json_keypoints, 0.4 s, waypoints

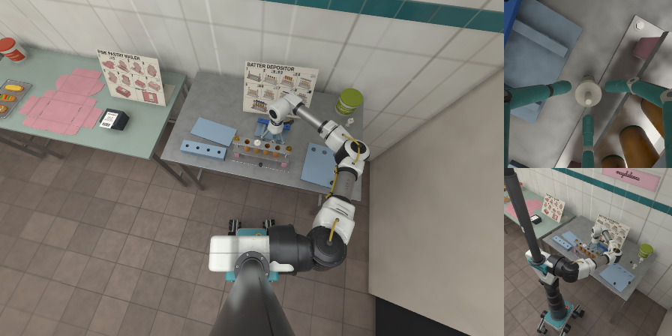R 596 -124 80, 0 0 -100, -96 29 0, 49, tips 0 -31 200, 27 15 199, -26 15 199. Base. Head 0 69. Camera 38 -7 1095, 36 0 -93, 0 -100 0
{"arm": {"points": [595.9, -124.1, 200.3, 628.4, -134.4, 80.2, 562.9, -114.2, 80.3], "thumb": [0.0, -30.8, 199.9], "index": [26.9, 15.3, 199.2], "middle": [-26.2, 15.2, 199.1]}, "base": [0.0, 0.0, 0.000], "head": [0.000, 1.198]}

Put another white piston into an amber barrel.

{"arm": {"points": [595.1, -124.2, 190.4, 627.5, -134.1, 70.5, 563.1, -114.3, 70.4], "thumb": [0.0, -28.8, 199.4], "index": [25.9, 14.9, 199.1], "middle": [-25.2, 14.8, 199.1]}, "base": [0.0, 0.1, 0.000]}
